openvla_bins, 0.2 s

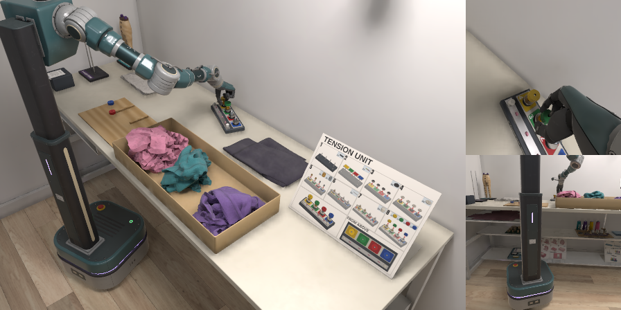R -45 -260 1920, -1 80 60, 67 -44 59, 9, tips 16 30 123, 17 65 125, 6 43 73, -10 40 65, -21 39 59. Base. Camera 1827, 0 -80 -60

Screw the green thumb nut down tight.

140 134 122 128 128 128 48 127 123 129 127 133 129 128 128 128 128 128 128 128 128 129 128 128 128
